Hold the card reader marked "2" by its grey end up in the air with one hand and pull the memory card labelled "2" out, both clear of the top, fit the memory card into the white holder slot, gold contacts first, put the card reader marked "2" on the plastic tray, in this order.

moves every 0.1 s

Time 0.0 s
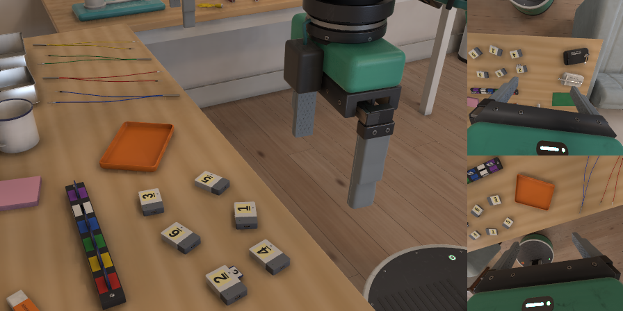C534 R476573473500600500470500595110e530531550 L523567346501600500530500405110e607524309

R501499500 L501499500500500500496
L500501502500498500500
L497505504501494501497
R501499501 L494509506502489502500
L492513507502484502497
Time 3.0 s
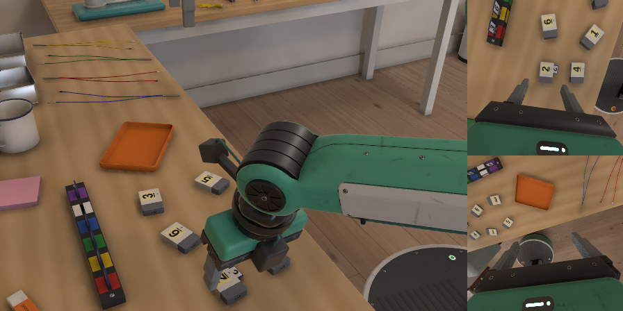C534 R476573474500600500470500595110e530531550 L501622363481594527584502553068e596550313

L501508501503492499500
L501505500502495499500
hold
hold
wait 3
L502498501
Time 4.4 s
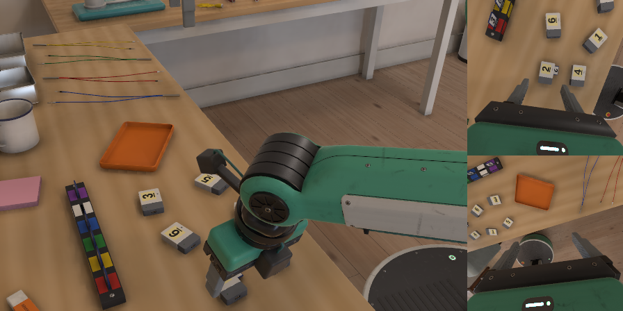C534 R476573474500600500470500595110e530531550 L502624363480594528581500558063e597552312

L502514500
L502515500500501500495
L502514500
L501511500500500500495
L501508500
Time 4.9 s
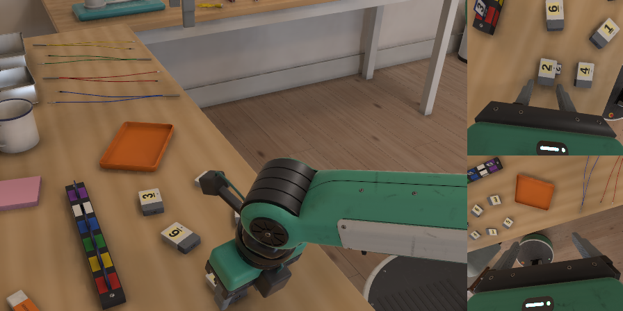C534 R476573474500600500470500595110e530531550 L502632363481594528582500558048e596556313

L501505500
L501502500
hold
L501499500500500500478
hold
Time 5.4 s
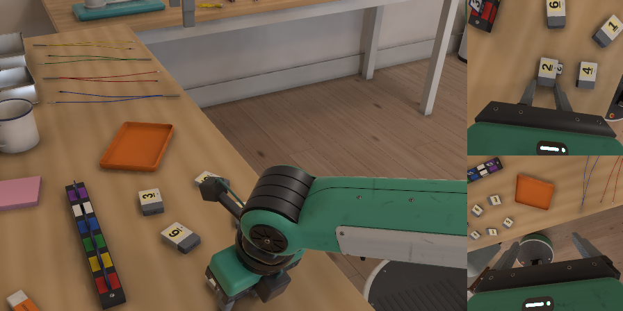C534 R476573474500600500470500595110e530531550 L502634363481594528582500558034e596556313

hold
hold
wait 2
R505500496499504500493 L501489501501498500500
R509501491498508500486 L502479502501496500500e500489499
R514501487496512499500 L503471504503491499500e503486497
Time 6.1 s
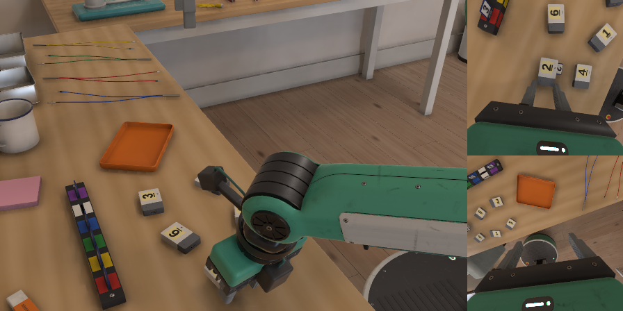C534 R478573472500600499475501597096e529531550 L502630363480594528580499560034e597554312

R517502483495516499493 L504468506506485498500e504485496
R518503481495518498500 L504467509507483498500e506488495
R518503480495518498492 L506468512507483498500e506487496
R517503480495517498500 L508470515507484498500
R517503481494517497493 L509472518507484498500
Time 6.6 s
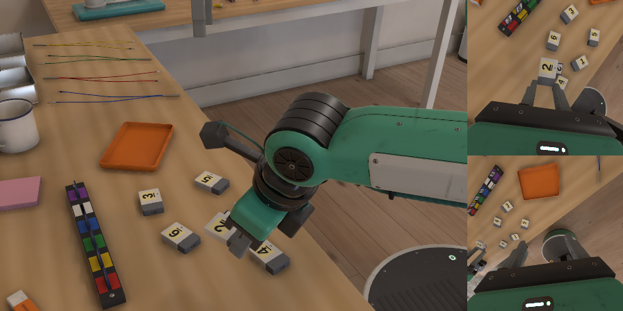C534 R488575460502599488511511599074e529533550 L505611369474591532555487582034e601546309

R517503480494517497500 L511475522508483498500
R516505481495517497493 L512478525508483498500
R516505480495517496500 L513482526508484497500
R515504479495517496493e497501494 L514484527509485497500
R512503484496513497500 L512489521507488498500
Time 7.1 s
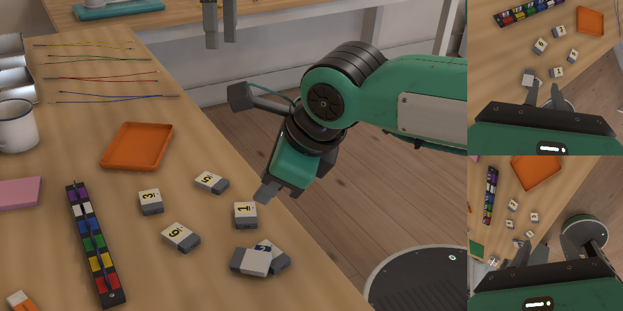C534 R496578449503598478542518589060e528534548 L511601383467587536527472592026e603540308

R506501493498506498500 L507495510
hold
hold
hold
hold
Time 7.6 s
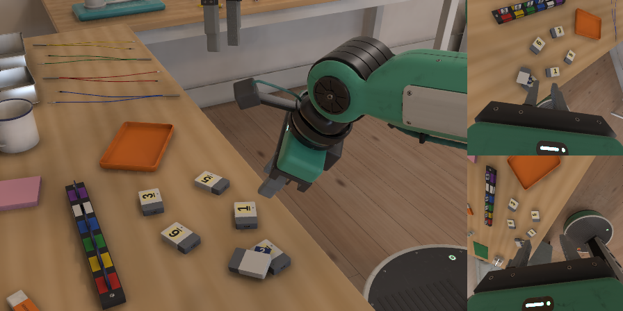C534 R496578449504597477545519587060e528534548 L512601384467587537525471592026e604539308

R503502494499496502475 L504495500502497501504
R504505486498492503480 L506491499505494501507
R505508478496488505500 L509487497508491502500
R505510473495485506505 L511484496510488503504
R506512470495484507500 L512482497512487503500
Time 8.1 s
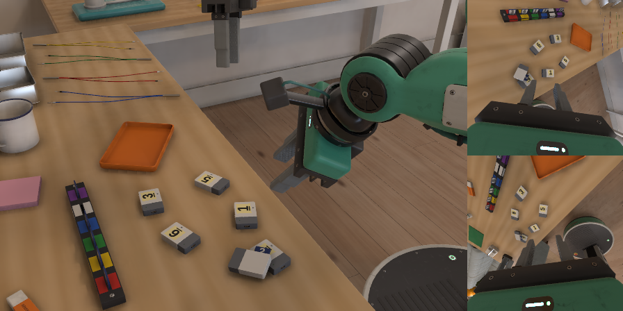C534 R498583438501596472525527593045e526537543 L516595383457580541511459591037e611539304

R506512470495484508505 L512482497513487502504
R506512470495484508500 L512482497513488501500
R505513471495484508504 L512482497513488502503
R505514471495484509500e495509483 L512482498513488502500
R506514472496484509505 L512482498514489501504
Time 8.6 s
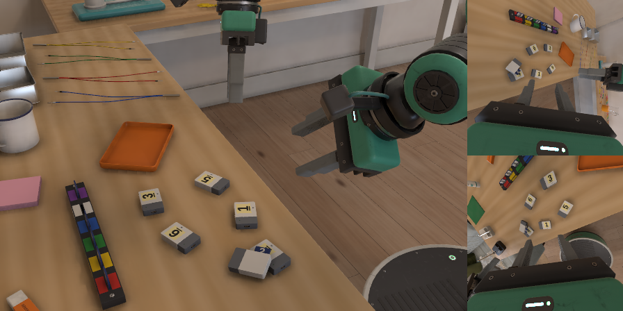C534 R501591421497593463491536593059e523542534 L522586381444568548493438578048e625541298

R506513472496484509500 L512482497514490501500
R505514472496484510505 L512482496514490501503e523501493
R504515472496484510500 L512482497514491501500
R505515472496485510505 L512482498515491500500
R505516473496485510500 L511483497515492500500
